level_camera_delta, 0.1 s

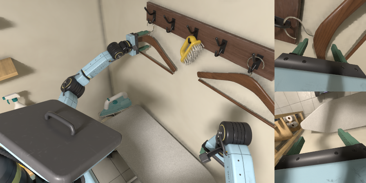R 271 669 327, 0 100 0, -60 0 80, 110. L 43 513 1018, 80 0 59, 6 99 -8, 76. Camera 2048, -1 67 74, 100 2 0

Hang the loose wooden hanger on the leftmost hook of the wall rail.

R500500500 L481500486
